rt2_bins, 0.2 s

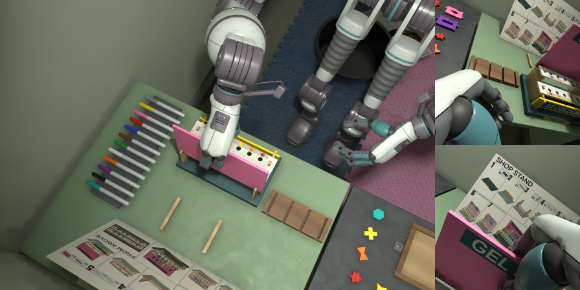R 646 -153 207, 7 -1 -100, 99 16 7, 1, tips 22 45 153, 29 66 155, 6 66 155. L 377 75 112, 1 -85 -52, -93 -20 30, 40, tips 21 -28 153, 30 -88 155, 6 -88 154. Camera 927 47 1147, -30 -22 -93, -57 82 -1

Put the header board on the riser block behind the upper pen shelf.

0 127 127 124 128 128 128 255 128 128 128 128 128 128 128 128 128 128 128 128 128 128 128 169 128 128 128 128 128 128 128 128 128
